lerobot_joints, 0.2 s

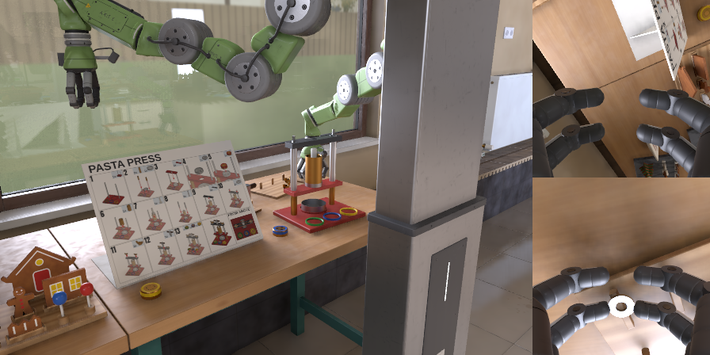R joints 15 32 24 16 155 86 60, 597 -331 13, 0 0 -100, 16 99 0, 20, tips 18 -17 130, 18 19 130, -18 19 131, -18 -19 131. L joints 35 36 68 12 65 -155 6, 531 511 384, -1 2 -100, -91 42 1, 29, tips 19 23 131, 18 -23 131, -18 -23 131, -18 23 130. Torso joints 831. Base. Camera -588 798 509, 76 -58 -28, -61 -79 -2
{"right_j1.pos": 14.5, "right_j2.pos": 32.5, "right_j3.pos": 23.8, "right_j4.pos": 16.4, "right_j5.pos": 154.9, "right_j6.pos": 86.0, "right_j7.pos": 59.5, "right_grip.pos": 16, "right_thumb_x.pos": 18.4, "right_thumb_y.pos": -17.4, "right_thumb_z.pos": 130.5, "right_index_x.pos": 18.4, "right_index_y.pos": 18.6, "right_index_z.pos": 130.2, "right_middle_x.pos": -18.4, "right_middle_y.pos": 18.9, "right_middle_z.pos": 130.6, "right_ring_x.pos": -18.4, "right_ring_y.pos": -19.0, "right_ring_z.pos": 130.5, "left_j1.pos": 34.5, "left_j2.pos": 36.1, "left_j3.pos": 67.8, "left_j4.pos": 12.0, "left_j5.pos": 65.0, "left_j6.pos": -155.0, "left_j7.pos": 6.0, "left_grip.pos": 23, "left_thumb_x.pos": 18.8, "left_thumb_y.pos": 22.6, "left_thumb_z.pos": 131.0, "left_index_x.pos": 18.4, "left_index_y.pos": -22.8, "left_index_z.pos": 131.1, "left_middle_x.pos": -18.4, "left_middle_y.pos": -23.0, "left_middle_z.pos": 130.6, "left_ring_x.pos": -18.4, "left_ring_y.pos": 23.0, "left_ring_z.pos": 130.4, "t1.pos": 830.8, "forward.pos": 0.0, "left.pos": 0.0, "turn_left.pos": 0.0}

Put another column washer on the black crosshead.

{"right_j1.pos": 14.5, "right_j2.pos": 32.6, "right_j3.pos": 23.7, "right_j4.pos": 16.3, "right_j5.pos": 154.9, "right_j6.pos": 86.0, "right_j7.pos": 59.5, "right_grip.pos": 12, "right_thumb_x.pos": 18.4, "right_thumb_y.pos": -16.0, "right_thumb_z.pos": 130.4, "right_index_x.pos": 18.4, "right_index_y.pos": 14.8, "right_index_z.pos": 130.2, "right_middle_x.pos": -18.4, "right_middle_y.pos": 19.9, "right_middle_z.pos": 130.6, "right_ring_x.pos": -18.4, "right_ring_y.pos": -20.0, "right_ring_z.pos": 130.5, "left_j1.pos": 34.5, "left_j2.pos": 36.1, "left_j3.pos": 67.8, "left_j4.pos": 12.0, "left_j5.pos": 65.0, "left_j6.pos": -154.9, "left_j7.pos": 6.0, "left_grip.pos": 23, "left_thumb_x.pos": 18.8, "left_thumb_y.pos": 22.5, "left_thumb_z.pos": 131.0, "left_index_x.pos": 18.4, "left_index_y.pos": -22.9, "left_index_z.pos": 131.0, "left_middle_x.pos": -18.4, "left_middle_y.pos": -22.4, "left_middle_z.pos": 130.9, "left_ring_x.pos": -18.4, "left_ring_y.pos": 23.2, "left_ring_z.pos": 130.5, "t1.pos": 830.8, "forward.pos": 0.0, "left.pos": 0.0, "turn_left.pos": 0.0}
